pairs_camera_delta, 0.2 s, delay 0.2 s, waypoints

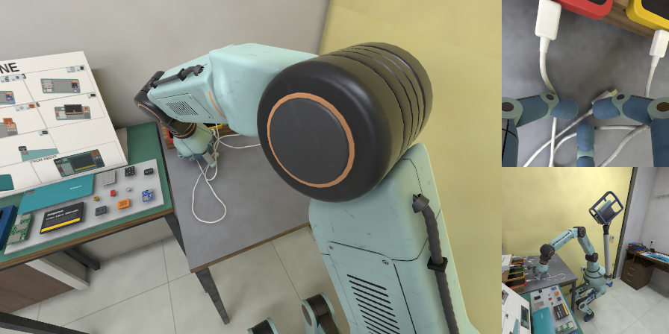R -130 -31 643, 14 38 91, 98 -20 -7, 17, tips 0 -17 133, 14 8 133, -14 9 133. Base. Head -22 47. Camera 466, 0 -68 -73

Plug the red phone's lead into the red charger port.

position x=+15 y=+2 z=+11 rotation rx=+0.4 ry=+0.2 rz=+0.1 grip=+1 index index_x=+0 index_y=+0 index_z=+0 middle middle_x=+0 middle_y=+0 middle_z=+0 | base forward=+0 left=+0 turn_left=+0.0 | head pan=+0.1 tilt=-0.5
